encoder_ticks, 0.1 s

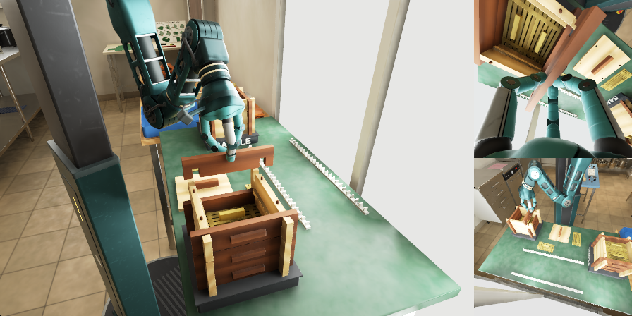R joints 83 9 136 -17 -107 -156, 99 -341 254, 9 -5 -99, 45 89 0, 8, tips 0 -21 152, 7 4 148, -7 4 148. Torso joints 826. Base. Camera -263 -769 562, 58 64 -50, 73 -68 -2
2998,2153,3591,1850,835,277,8,0,-21,152,7,4,148,-7,4,148,826,0,0,2048

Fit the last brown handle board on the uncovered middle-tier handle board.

3029,2130,3593,1880,860,273,0,0,7,137,-8,-4,138,8,-4,138,826,0,0,2048
